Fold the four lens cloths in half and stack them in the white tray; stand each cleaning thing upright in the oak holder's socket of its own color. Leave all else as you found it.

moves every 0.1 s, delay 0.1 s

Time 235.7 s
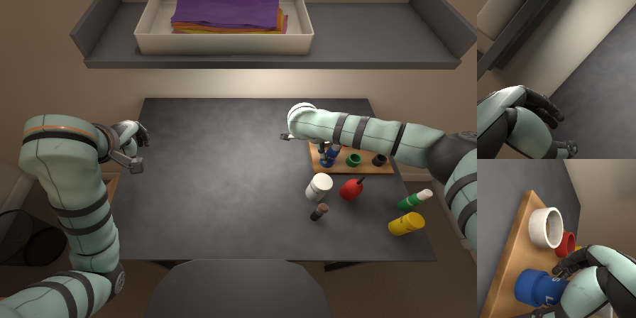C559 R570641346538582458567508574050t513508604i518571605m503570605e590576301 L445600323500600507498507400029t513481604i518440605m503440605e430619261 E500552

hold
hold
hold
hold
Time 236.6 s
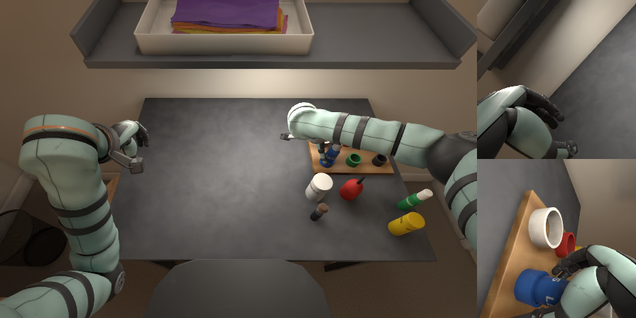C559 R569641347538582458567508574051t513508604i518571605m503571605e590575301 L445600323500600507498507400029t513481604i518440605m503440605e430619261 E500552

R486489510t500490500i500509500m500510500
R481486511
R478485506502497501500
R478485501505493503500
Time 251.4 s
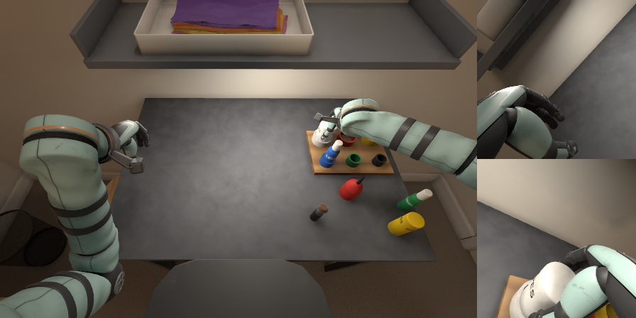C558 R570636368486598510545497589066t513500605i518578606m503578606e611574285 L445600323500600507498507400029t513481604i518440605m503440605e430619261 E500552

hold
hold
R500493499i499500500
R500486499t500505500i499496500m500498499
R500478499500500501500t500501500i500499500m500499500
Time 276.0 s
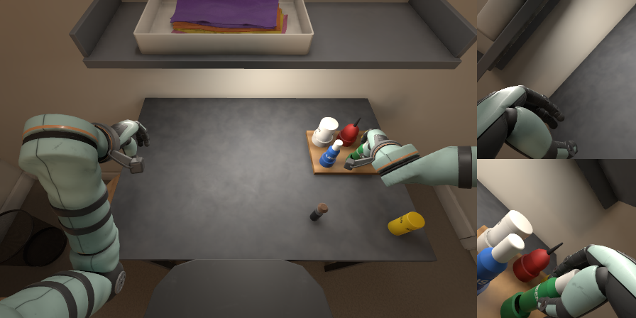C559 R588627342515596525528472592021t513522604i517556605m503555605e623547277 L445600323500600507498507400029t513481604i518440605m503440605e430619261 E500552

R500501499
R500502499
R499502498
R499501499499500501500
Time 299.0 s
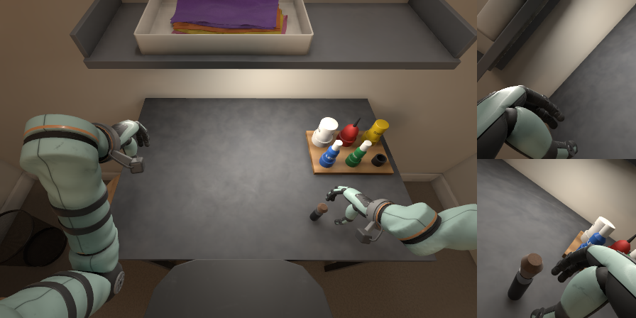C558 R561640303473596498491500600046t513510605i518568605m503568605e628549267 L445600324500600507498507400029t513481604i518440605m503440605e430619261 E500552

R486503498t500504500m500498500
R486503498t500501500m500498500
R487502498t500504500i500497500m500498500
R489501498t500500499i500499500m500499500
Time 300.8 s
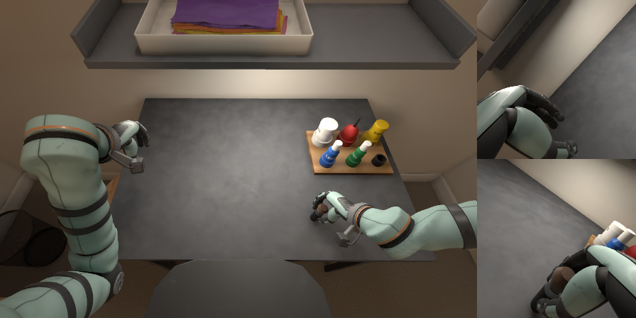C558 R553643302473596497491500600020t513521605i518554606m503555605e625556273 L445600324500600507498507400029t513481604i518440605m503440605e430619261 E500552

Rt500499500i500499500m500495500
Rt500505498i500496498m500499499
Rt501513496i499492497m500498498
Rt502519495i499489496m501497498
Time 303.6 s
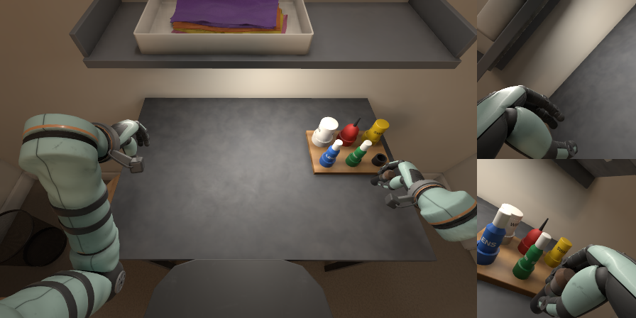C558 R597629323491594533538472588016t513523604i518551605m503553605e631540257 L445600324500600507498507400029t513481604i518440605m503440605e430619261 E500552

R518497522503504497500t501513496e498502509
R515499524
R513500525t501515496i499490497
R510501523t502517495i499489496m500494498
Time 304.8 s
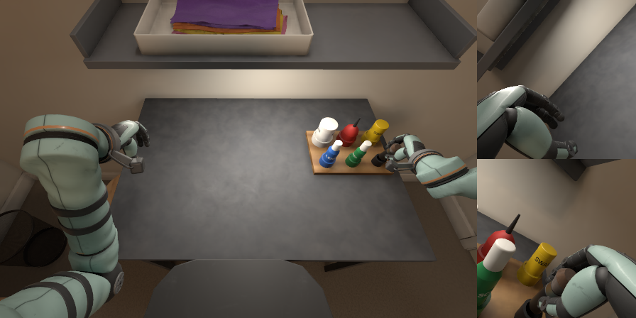C558 R608631343497593537541468585016t513523604i519550605m504553605e629544265 L445600324500600507498507400029t513481604i518440605m503440605e430619261 E500552

R499500499500501498500
R499501499
R499501499500501498500
R499501499
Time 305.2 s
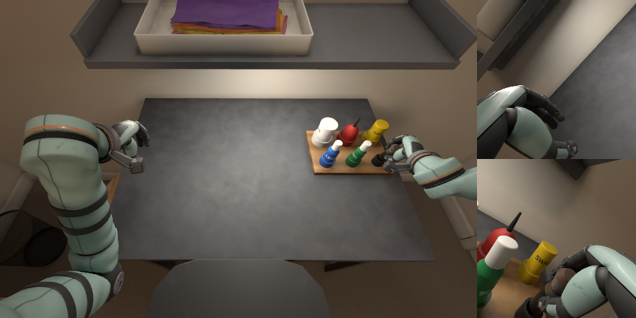C558 R608632343499593536541467585016t513523604i519550605m504553605e628545266 L445600324500600507498507400029t513481604i518440605m503440605e430619261 E500552

R499502499
R499502499499500501500
R499501500498500502500
R500499500497500502500
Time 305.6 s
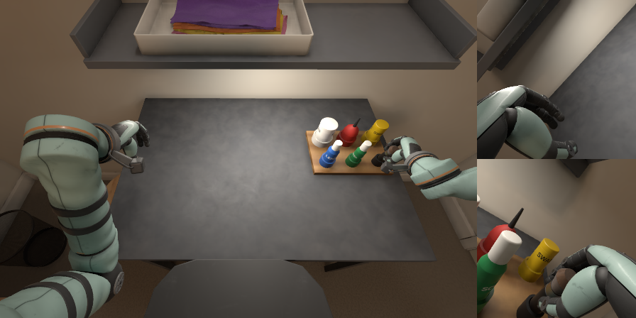C558 R608633343498594535542469585016t513523604i519550605m504553605e628545266 L445600324500600507498507400029t513481604i518440605m503440605e430619261 E500552

R501498501496500502500
R501498501496500503500
R500498501496500503500
R501498502495500503500
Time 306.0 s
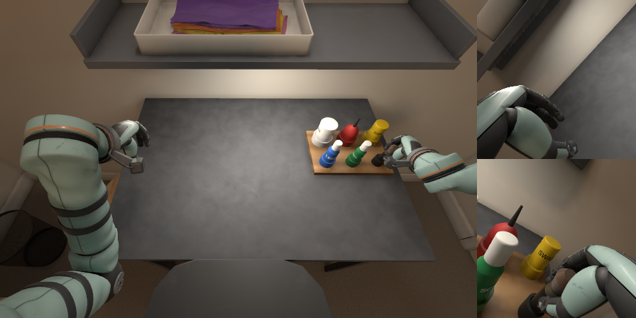C558 R609633343494596529543476587016t513523604i519550605m504553605e628544267 L445600324500600507498507400029t513481604i518440605m503440605e430619261 E500552

R501498502495500503500
R500498501496500503500
R501498501496500503500
R501498501495500503500t502513497
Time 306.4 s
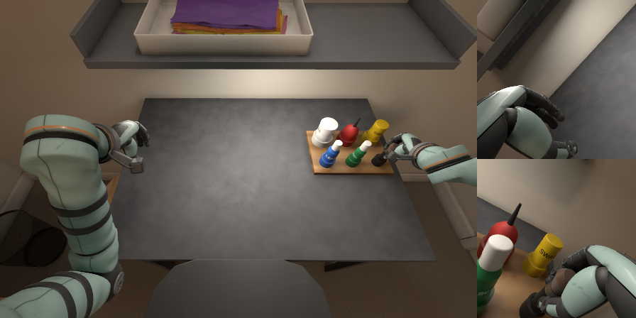C558 R610634344489597521544486589016t513523604i519550605m504553605e628542267 L445600324500600507498507400029t513481604i518440605m503440605e430619261 E500552

R501499502495500503500
R501499502496500503500
R501499502496500503500
R500499501496500503500
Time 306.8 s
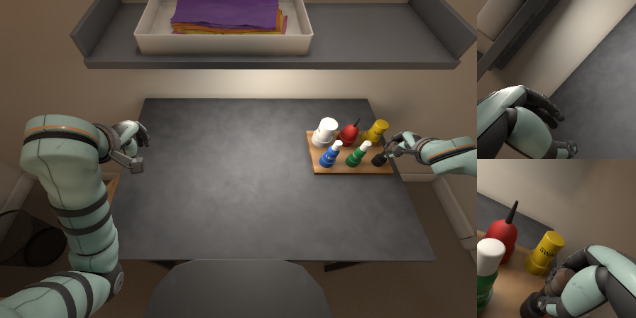C558 R610634345484598515545494589016t513523604i519550605m504552605e627541269 L445600324500600507498507400029t513481604i518440605m503440605e430619261 E500552

R500499501497500502500
R500499500498500501500
R500498500498500501500
hold
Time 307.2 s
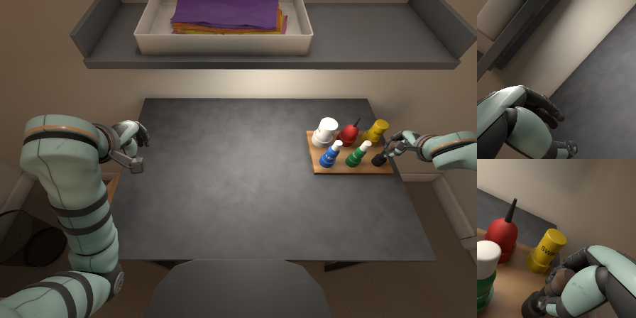C558 R610634346482598511545498589016t513523604i519550605m504552605e626540271 L445600324500600507498507400029t513481604i518440605m503440605e430619261 E500552

hold
hold
R499499499
R499501499e498501505
R499502500
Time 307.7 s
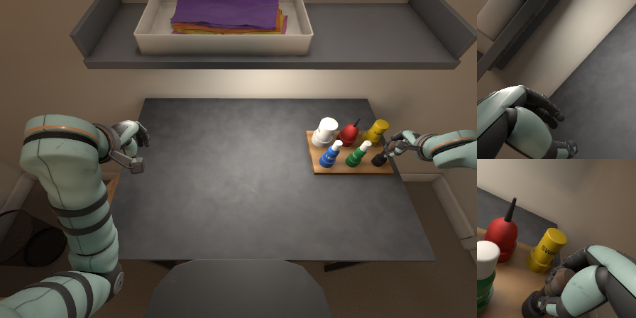C558 R610635346482598511545498589016t513523604i519550605m504552605e626540271 L445600324500600507498507400029t513481604i518440605m503440605e430619261 E500552

R499502500
R500502499
R500502499
R499502499
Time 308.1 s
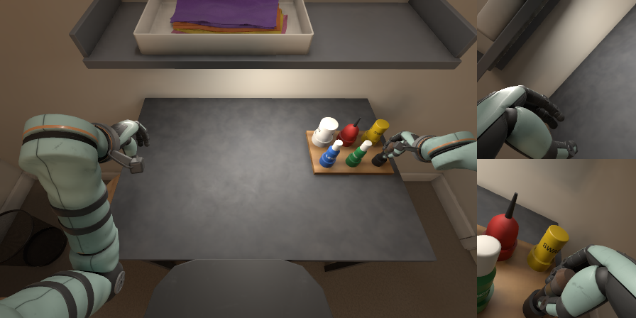C559 R610637346482598511545498589016t513523604i519550605m504552605e626541272 L445600323500600507498507400029t513481604i518440605m503440605e430619261 E500552

R499502499
R499502499
R499502499
R499501499
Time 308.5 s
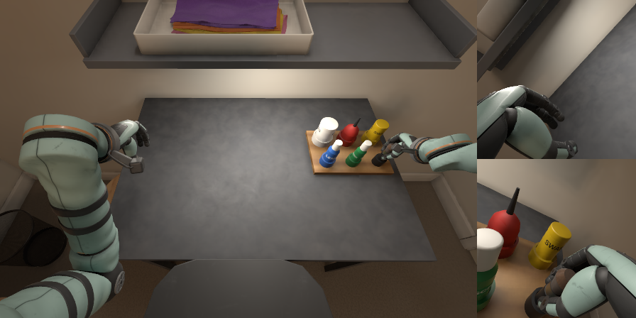C559 R610638346482598511545498589016t513523604i519550605m504552605e625542272 L445600323500600507498507400029t513481604i518440605m503440605e430619261 E500552

R499500499
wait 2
Rt501507499i499496499m500497499
Rt499500500i500499500m500499500
Rt500499500i500501500m500501500
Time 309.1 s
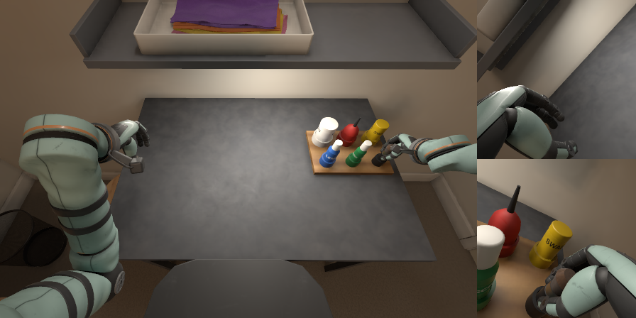C558 R610639346482598511545498589017t513522605i518551605m504553605e625542273 L445600323500600507498507400029t513481604i518440605m503440605e430619261 E500552

Rt500499500i500502500m500502500
Rt500498500i500502500m500503500
Rt500498500i500503500m500503500
Rt500492500i500511500m500509500
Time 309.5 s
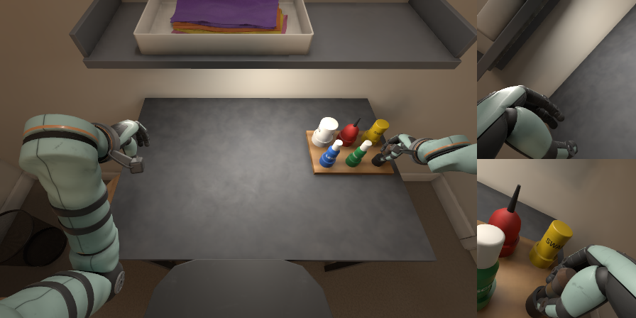C559 R610639346482598511545498589023t513520605i519554605m504556605e625543272 L445600323500600507498507400029t513481604i518440605m503440605e430619261 E500552

Rt500488500i500515500m500513500
Rt500491500
Ri499507500
hold
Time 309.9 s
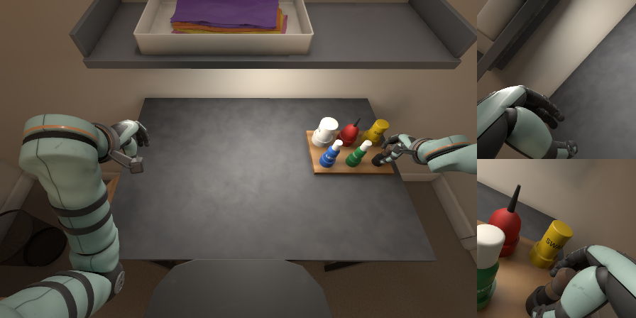C558 R610639346482598511545498589046t513510605i518568606m504568605e625543273 L445600323500600507498507400029t513481604i518440605m503440605e430619261 E500552

hold
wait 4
R504494498t499495500i500505500m500506500 Lt500507500i500494500m500493500
R509490496t499489500i500511500m500511500 Lt500512500i500488500m500488500
R513483492t500485500i500516500m500516500 Lt500517500i500484500m500484500
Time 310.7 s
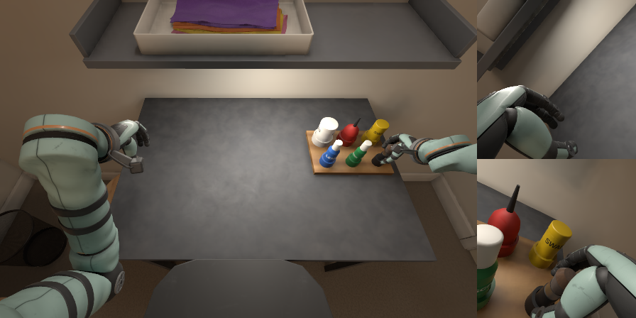C559 R612638345482598511545498589052t513507605i518571606m503571605e626541271 L445600323500600507498507400035t513484604i518437605m503437605e430619261 E500552

R515478488t500484499i500515499m500516500 Lt500518500i500482500m500483500
R516475486i500509498 Lt500516500i500486500m500482500
R515475485i500504499 Lt500513499i500490500m500487500
R512475484 Li500494499
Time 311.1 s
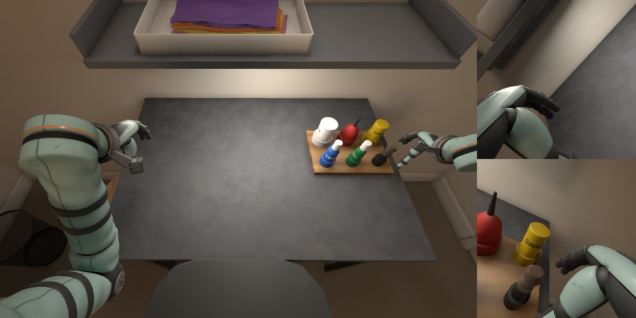C558 R619629341482598511545498589081t513491604i518587605m503589606e628533262 L445600323500600507498507400077t513505604i518416605m503415606e430619261 E500552

R509474483 Li500496499
R505474481
R501475479500499500500
R498475478499497499500
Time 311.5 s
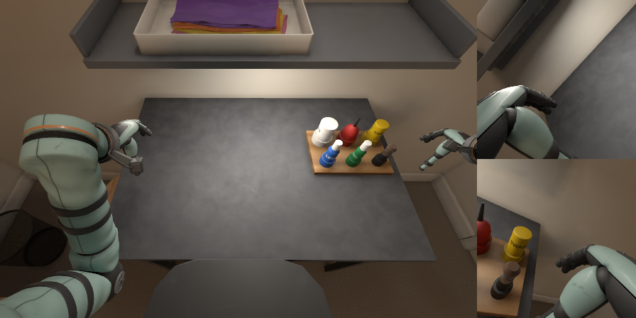C558 R622617332482598511544498590081t512489603i518588605m503589605e630527250 L445600323500600507498507400081t513510603i518411604m503411605e430619261 E500552

R496476477499496498500
R494477477499494498500
R493479477498493498500
R492482480498494498500
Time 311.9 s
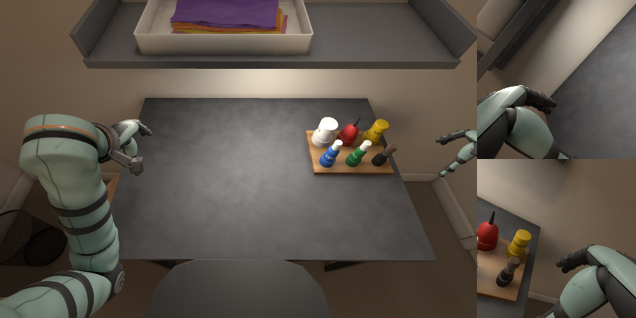C558 R621608323484598509538498593081t512489603i518588605m503589605e629524235 L445600324500600507498507400081t513510603i518411604m503411605e430619261 E500552

R492485483498495499500
R493489487499496499500e498501484
R494492491499497499500
hold
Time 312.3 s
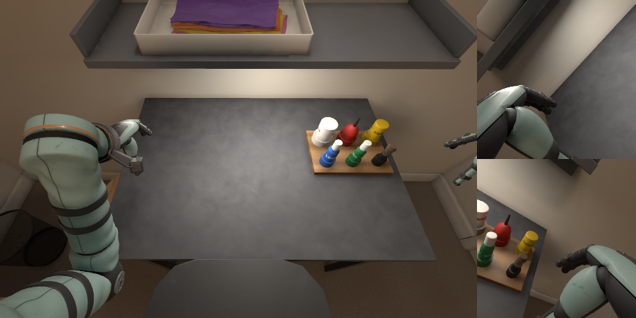C558 R618603316486599506531499595081t512489603i518588605m503589605e628524227 L445600324500600507498507400081t513510603i518411604m503411605e430619262 E500552

hold
hold
hold
hold
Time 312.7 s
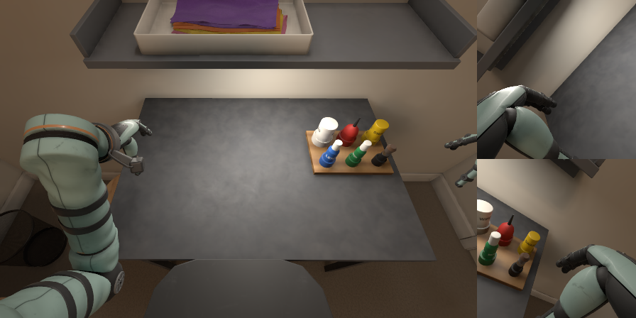C558 R618602316486599505531500595081t512489603i518588605m503589605e628524227 L445600324500600507498507400081t513510603i518411604m503411605e430619261 E500552

hold
hold
hold
hold
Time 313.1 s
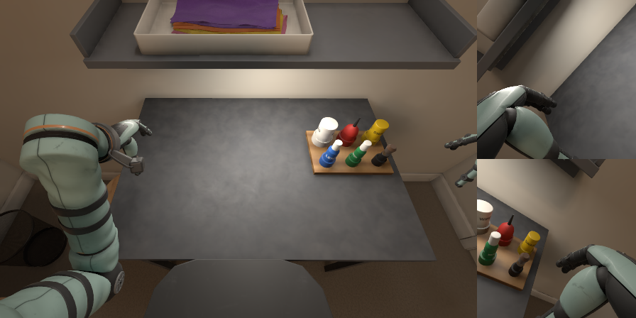C558 R618602316486599505531500595081t512489603i518588605m503589605e628524227 L445600324500600507498507400081t513510603i518411604m503411605e430619261 E500552

hold
hold
hold
hold
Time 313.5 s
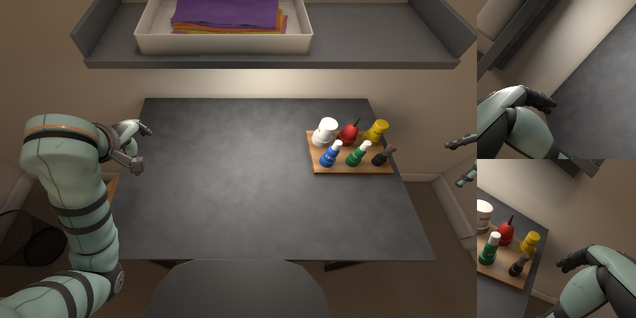C558 R618602316486599505531500595081t512489603i518588605m503589605e628524227 L445600324500600507498507400081t513510603i518411604m503411605e430619261 E500552

done
